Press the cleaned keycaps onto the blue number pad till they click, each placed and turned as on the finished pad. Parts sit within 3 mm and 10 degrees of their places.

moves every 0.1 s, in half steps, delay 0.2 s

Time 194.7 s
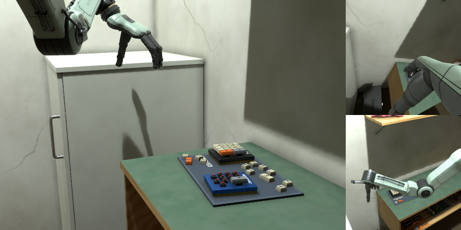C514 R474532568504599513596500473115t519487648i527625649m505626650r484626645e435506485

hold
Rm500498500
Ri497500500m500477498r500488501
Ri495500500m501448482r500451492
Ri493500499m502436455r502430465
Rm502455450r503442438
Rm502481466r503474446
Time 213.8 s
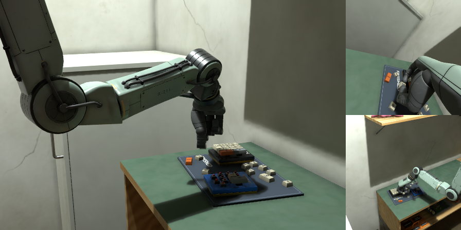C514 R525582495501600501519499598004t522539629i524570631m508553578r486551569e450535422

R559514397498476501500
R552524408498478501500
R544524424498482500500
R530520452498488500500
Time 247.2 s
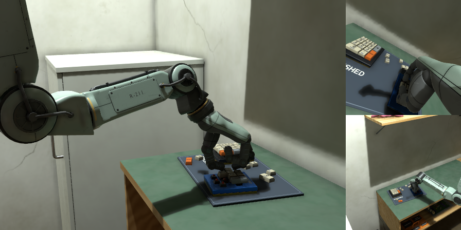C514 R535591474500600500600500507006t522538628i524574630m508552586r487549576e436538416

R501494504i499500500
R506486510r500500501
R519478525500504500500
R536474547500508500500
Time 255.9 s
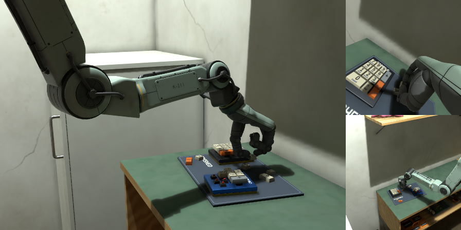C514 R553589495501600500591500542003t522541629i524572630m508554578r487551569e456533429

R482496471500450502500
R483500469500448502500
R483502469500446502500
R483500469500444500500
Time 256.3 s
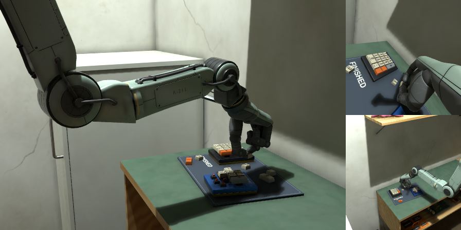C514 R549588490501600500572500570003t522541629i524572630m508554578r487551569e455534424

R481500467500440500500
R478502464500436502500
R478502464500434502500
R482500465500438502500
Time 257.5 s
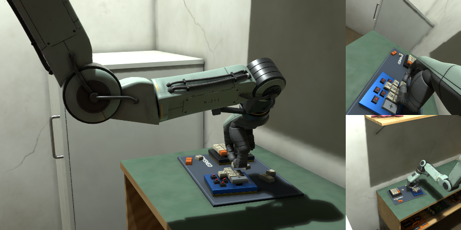C514 R540588475500600500488500599003t522541629i524572630m508554578r487551569e466531421

R499506498
R497508497
R499508498
R500508498
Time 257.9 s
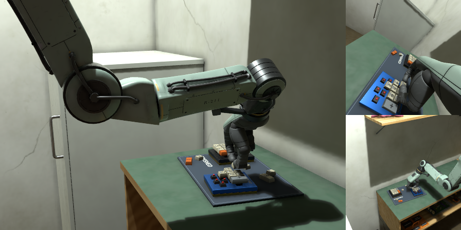C514 R540589475500600500488500599003t522541629i524572630m508554578r487551569e466531421

R500506500
hold
hold
hold
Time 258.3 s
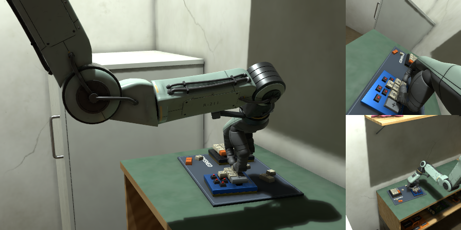C514 R540590474500600500488500599003t522541629i524572630m508554578r487551569e466531421

hold
Rt500502499i500498499
Rt500501500i500499500
Rt500499500i500501500
hold
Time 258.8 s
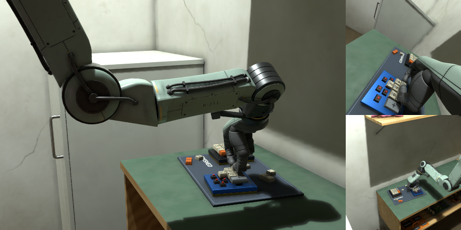C514 R540590474500600500488500599003t522540629i524572631m508554578r487551569e466531421

Rt500498500i500502500
Rt500497500i499503500m500499505r500499505
Rm500500507r500499506
Rm500500507r500499507
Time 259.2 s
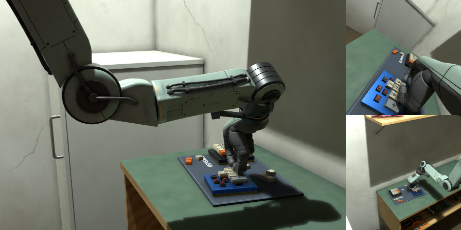C514 R540590474500600500488500599006t522539629i524574631m508553579r487550570e466531421

Ri500501500m500500506r500499505
Rm500499504r500499504
Rm500500502
Rm500500502
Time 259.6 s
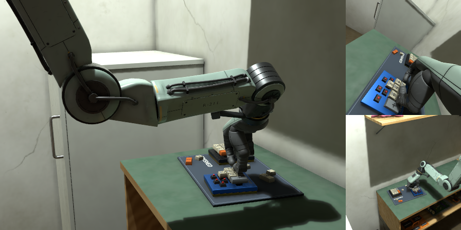C514 R540590474500600500488500599008t522537629i524576631m508553587r487549577e466531421

R500498500500504500500r500500501
R501494504500508500500
R507490514500518500500
R514490528500536500500
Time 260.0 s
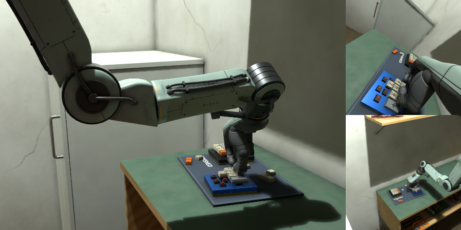C514 R540590475500600500491500600008t522537629i524576631m508553589r487548579e465531421

R519494541500552500500
R524498549500562500500
R524502549500564498500
R522506546500560498500
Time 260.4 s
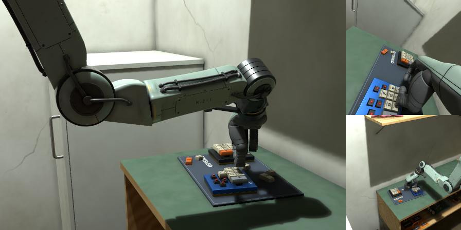C514 R543588481499600500522501598008t522537629i524576631m508553590r487548580e461533422

R521510544502556499500
R519516541500554498500
R518520539500550498500
R514516530501534496500
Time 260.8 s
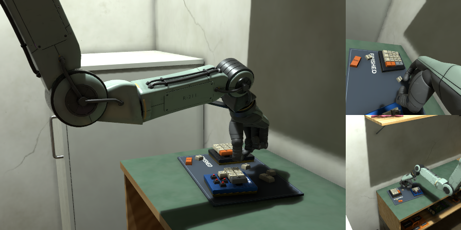C514 R548590491499600500562501578008t522537629i524576631m508553590r487548580e458533426

R507512516500518498500
R501508504500508498500
R500502500500502498500
hold
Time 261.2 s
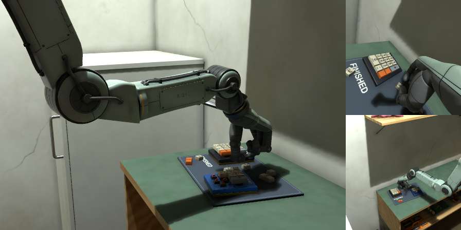C514 R551593497500600500578500562008t522537629i524576631m508553590r487548580e457533428

hold
R499508504
R498516508
R499516506
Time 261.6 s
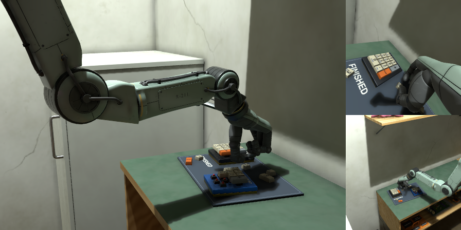C514 R551594497500600500578499562008t522537629i524576631m508553590r487548580e457533428

R500514502
R500510500
R500506500
hold
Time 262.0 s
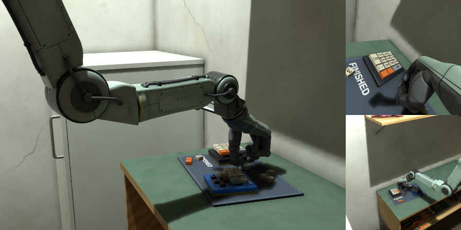C514 R551597498500600500578500562008t522537629i524576631m508553590r487548580e458533429

hold
R500500500t500501500i500498500
Rt500504500i500495500
hold
Rt500503500i501495500
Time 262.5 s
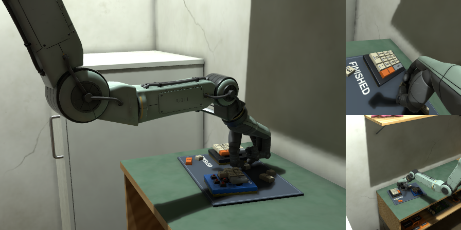C514 R551598498500600500578500562006t522538629i524574631m508553590r487548580e458533429

Rt500502500i501495500
Rt500498499i500499499
R500502500t500501498i500498498m500500498r500500498
Ri500498498m500499496r500500496
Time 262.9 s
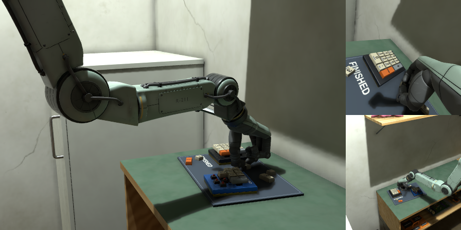C514 R551597498500600500578499562003t522540629i524570631m508553590r487548580e458533429

Rt501504499i501496499
Rm500500496r500500496
Rm500500496r500500497
Rm500500496r500500497
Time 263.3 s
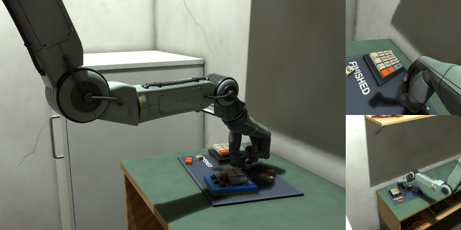C514 R551598498500600500578499562003t522539629i525570631m508552584r487548574e458533429

Rm500500496r500501497
R498500500m500500497r500501497
R497490497500496500500
R492478490500488500500m500501498r500501498
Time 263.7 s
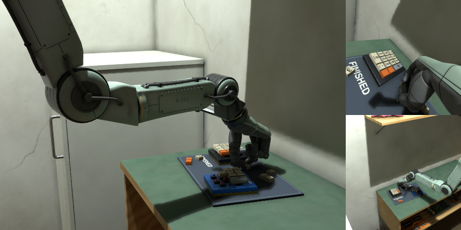C514 R550597497500600500578500563003t522539629i525570631m508552580r487549571e458533429

R481466475500472500500
R470458462500456500500
R461460456500446502500
R460468454500442502500
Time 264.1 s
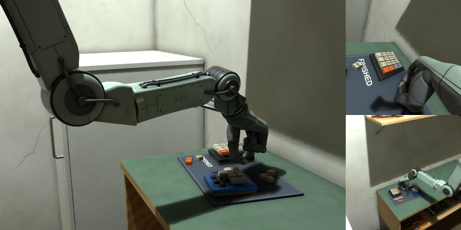C514 R546591493501600500564499577003t522539629i525570631m508553578r487550569e455534425

R458480449500438502500
R457492447500434502500
R457502449500436502500
R462508452498442501500
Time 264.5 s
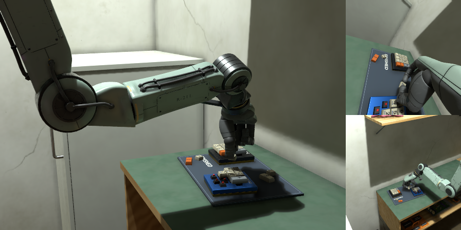C514 R536586480501600501516499599003t522539629i525570631m508553578r487550569e454535420

R471508465498456501500
R484508480499474504500
R494506490499488504500
R497502497
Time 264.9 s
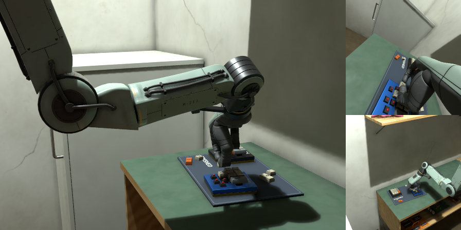C514 R530587474501600501489500599003t522539629i525570631m508553578r487550569e456534419

hold
hold
hold
R500504500
R500506500500502500500
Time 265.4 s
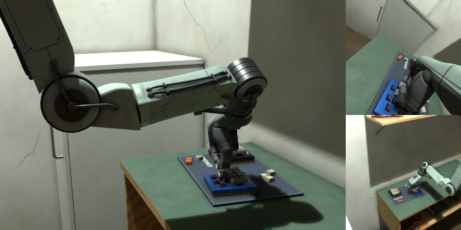C514 R530587474500600500488500599003t522539629i525570631m508553578r487550569e457534419

R498508500
R499510498
R500510498
R502506500
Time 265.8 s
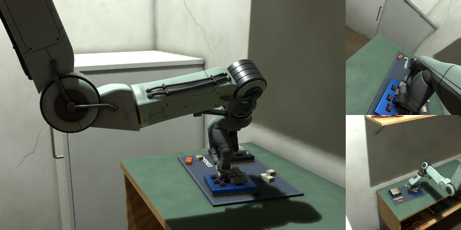C514 R530589474500600500488500599003t522539629i525570631m508553578r487550569e456534419

R502502500
hold
hold
hold
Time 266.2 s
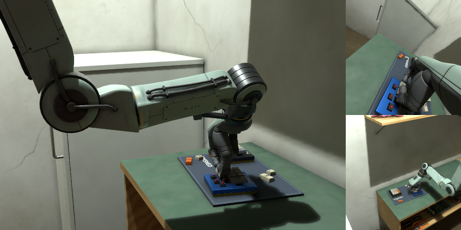C514 R530590474500600500488500599003t522539629i525570631m508553578r487550569e457534419

hold
R502500500
hold
hold
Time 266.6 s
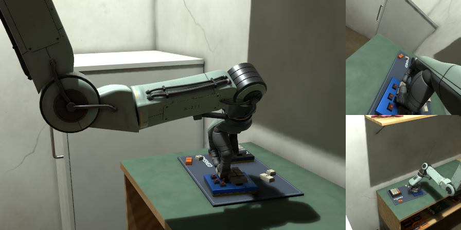C514 R530590474500600500488500599003t522539629i525570631m508553578r487550569e457534419

hold
hold
hold
hold
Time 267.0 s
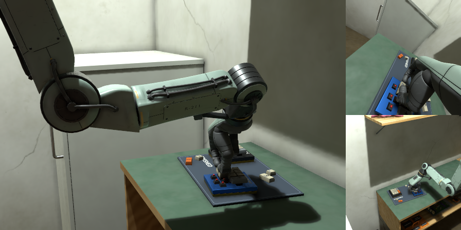C514 R530590474500600500488500599003t522539629i525570631m508553578r487550569e457534419

Rt501503499i500498499
Rt500501500i500499500
Rt500499500i500501500
hold
